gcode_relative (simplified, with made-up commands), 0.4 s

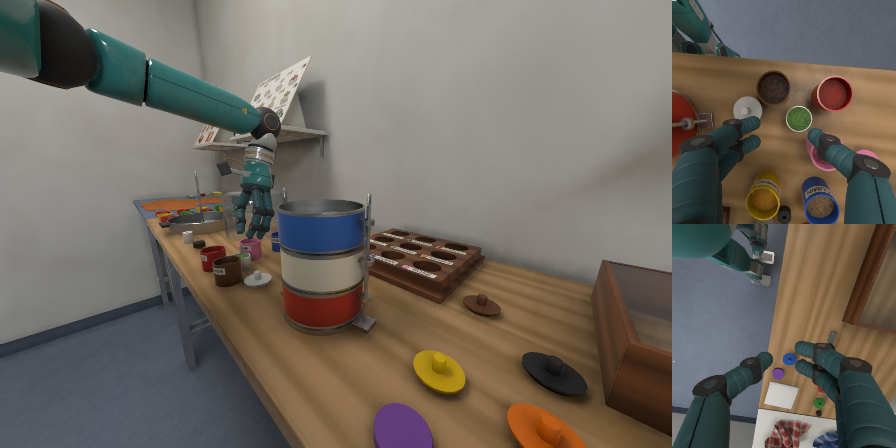R 290 -296 283, -1 0 -100, 97 24 -1, 24, tips 0 -21 145, 12 20 146, -12 20 147. L 367 546 96, -28 -7 -96, -5 100 -5, 52, tips 0 35 146, 12 -34 147, -12 -34 146. Base. Head 46 14. Camera 173 67 229, 68 70 -25, 72 -70 0

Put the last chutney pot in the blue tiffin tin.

T1 G91 G1 X0.0 Y0.0 Z0.0 A0.0 B0.0 C0.0 S24.2
T2 G91 G1 X-1.6 Y12.4 Z-14.6 A2.7 B1.4 C9.5 S51.7
